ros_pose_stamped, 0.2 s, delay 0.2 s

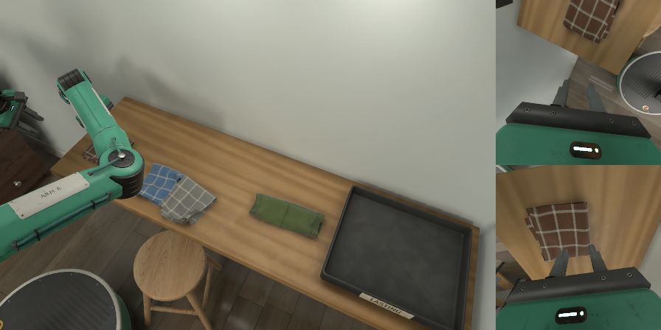R 622 5 71, 9 -14 -99, 98 18 7, 41. L 487 175 125, 36 -8 -93, -87 -38 -31, 36. Base. Camera 234 -809 927, 50 33 -80, 55 -83 0
right_pose: {position: {x: 0.6216, y: 0.0051, z: 0.0713}, orientation: {x: 0.641, y: 0.763, z: -0.025, w: 0.083}}
right_gripper: {position: 0.0413}
left_pose: {position: {x: 0.4874, y: 0.1751, z: 0.1254}, orientation: {x: -0.812, y: 0.553, z: -0.175, w: 0.071}}
left_gripper: {position: 0.0355}
base: {forward: 0.0000, left: 0.0000, turn_left: 0.000}

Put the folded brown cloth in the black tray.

right_pose: {position: {x: 0.6368, y: 0.0210, z: 0.0530}, orientation: {x: 0.647, y: 0.752, z: -0.103, w: 0.076}}
right_gripper: {position: 0.0443}
left_pose: {position: {x: 0.4848, y: 0.1945, z: 0.1266}, orientation: {x: -0.840, y: 0.521, z: -0.149, w: 0.036}}
